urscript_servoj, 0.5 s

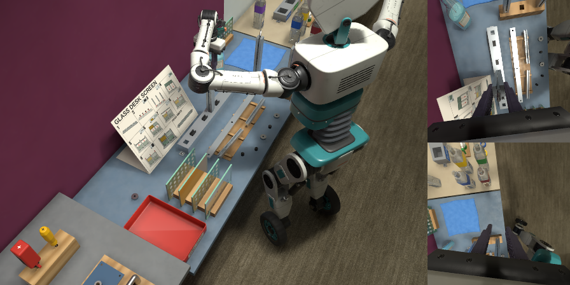R joints 120 53 -94 95 -70 108 -60, 440 -290 1118, 0 0 -100, -97 -25 0, 39. L joints 112 67 -97 106 101 -100 -21, 419 350 1023, 0 0 -100, -86 -50 0, 30. Torso joints 354. Base. Camera -737 989 2108, 56 -31 -77, -50 -87 -1
servoj([2.0936, 0.9263, -1.6418, 1.6607, -1.2134, 1.8838, -1.0455]) # right
rq_move(178) # right
servoj([1.9491, 1.1775, -1.6992, 1.8538, 1.7706, -1.7482, -0.3603]) # left
rq_move(195) # left
set_torso([0.354])
set_base([0.000, 0.000, 0.0000])

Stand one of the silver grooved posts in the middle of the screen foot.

servoj([2.0928, 0.9250, -1.6423, 1.6592, -1.2140, 1.8835, -1.0458]) # right
servoj([1.9174, 1.1865, -1.7084, 1.8647, 1.7488, -1.7166, -0.3621]) # left
rq_move(255) # left
set_base([0.000, 0.000, 0.0001])
